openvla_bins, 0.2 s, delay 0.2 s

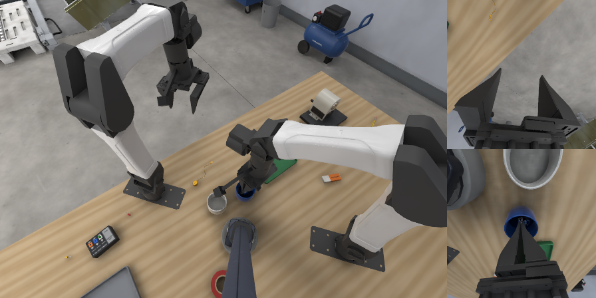R 65 128 621, 0 51 86, -67 -63 38, 2. L -130 -128 620, 3 53 85, -95 -26 19, 75. Camera 631, 0 -53 -85

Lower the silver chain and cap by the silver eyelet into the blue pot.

129 130 129 126 130 127 57 128 128 128 128 128 128 255
